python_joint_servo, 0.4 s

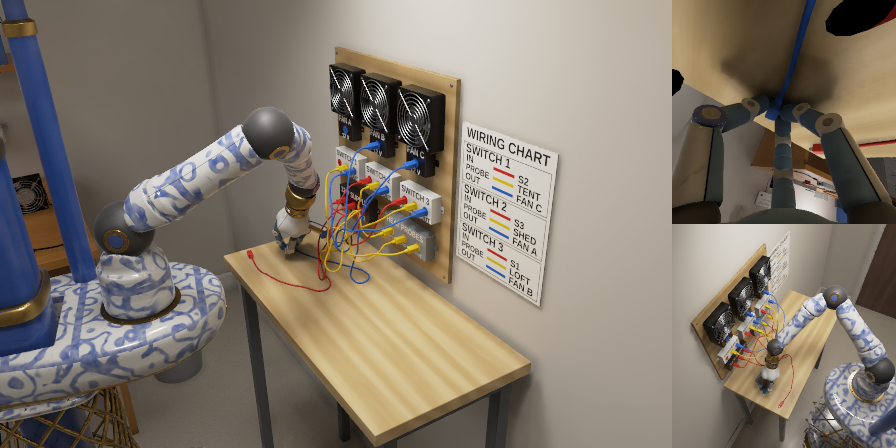R joints 17 56 54 111 -30 30 -157, 421 285 14, -14 44 -89, -92 -38 -4, 10, tips 0 -26 147, 4 2 146, -8 3 148. Torso joints 508. Base. Camera 179 -1123 771, 23 87 -44, 96 -28 -4
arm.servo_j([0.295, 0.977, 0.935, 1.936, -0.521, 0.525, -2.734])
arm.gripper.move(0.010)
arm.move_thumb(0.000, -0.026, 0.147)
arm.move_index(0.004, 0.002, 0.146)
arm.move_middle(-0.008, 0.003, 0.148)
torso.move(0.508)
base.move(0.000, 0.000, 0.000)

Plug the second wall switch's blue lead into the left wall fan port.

arm.servo_j([0.299, 0.933, 0.946, 1.965, -0.501, 0.518, -2.694])
arm.gripper.move(0.022)
arm.move_thumb(0.000, 0.003, 0.132)
arm.move_index(-0.026, -0.015, 0.117)
arm.move_middle(0.028, -0.016, 0.115)
